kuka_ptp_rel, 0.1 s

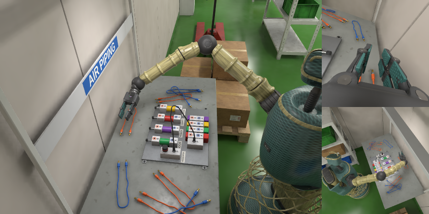R joints 134 34 11 78 46 -50 66, 951 -333 133, 48 77 -41, 86 -50 7, 30. Torso joints 474. Base. Camera 880 756 1078, -11 -76 -64, -98 17 -4

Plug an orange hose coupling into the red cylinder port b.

PTP_REL {A1 -4.20, A2 -0.71, A3 0.55, A4 -5.29, A5 -0.46, A6 -5.76, A7 0.42}
SET_torso({t1 0.8})
